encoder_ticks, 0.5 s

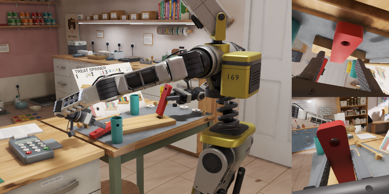R joints 25 73 -70 121 32 29 -171, 351 -115 1002, 45 89 3, 89 -45 12, 39. L joints 70 43 -95 48 -31 84 -110, 494 233 923, -19 -83 -53, 98 -19 -6, 60. Torso joints 473. Base. Camera -492 1272 1390, 56 -80 -23, -82 -57 -1
2329,2874,1246,3429,2410,2378,99,39,2848,2533,966,2589,1701,3003,797,60,473,0,0,2048

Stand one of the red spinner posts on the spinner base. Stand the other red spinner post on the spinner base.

2329,2874,1246,3429,2410,2378,99,29,2824,2521,969,2638,1693,2940,811,60,473,0,0,2048
